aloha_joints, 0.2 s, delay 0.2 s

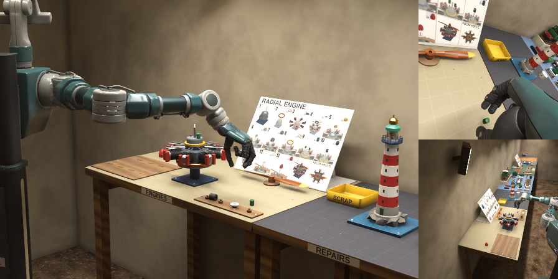R joints 90 136 -93 95 -116 59 -134, 92 -744 922, 0 0 -100, 19 -98 0, 27, tips 14 25 124, 23 68 125, 6 68 125, -10 40 66, -21 39 60. Torso joints 636. Base. Camera -1795 -1160 1433, 94 26 -22, 26 -96 0
[1.567, 2.373, -1.621, 1.659, -2.018, 1.027, -2.342, 0.29, 0.014, 0.025, 0.124, 0.023, 0.068, 0.125, 0.006, 0.068, 0.125, -0.010, 0.040, 0.066, -0.021, 0.039, 0.060, 0.636, 0.000, 0.000, 0.000]

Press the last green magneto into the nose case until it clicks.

[1.615, 2.312, -1.719, 1.428, -2.061, 0.986, -2.290, 0.29, 0.015, 0.025, 0.124, 0.023, 0.068, 0.125, 0.006, 0.068, 0.125, -0.010, 0.040, 0.066, -0.021, 0.039, 0.060, 0.638, 0.000, 0.000, 0.000]
